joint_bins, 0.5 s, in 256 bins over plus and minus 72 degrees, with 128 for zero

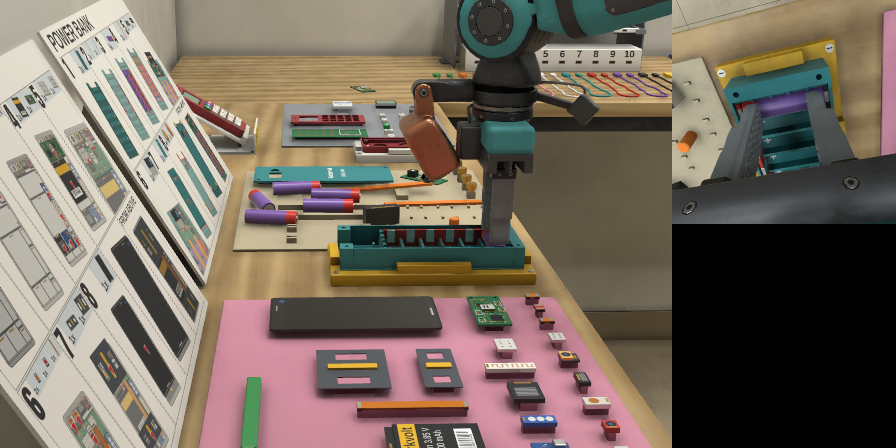R joints 21 3 106 0 71 -35, 630 -219 871, 0 0 -100, -23 97 0, 36. Camera 605 818 1208, 18 -93 -31, -98 -19 1

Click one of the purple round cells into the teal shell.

128 128 127 128 129 129 83
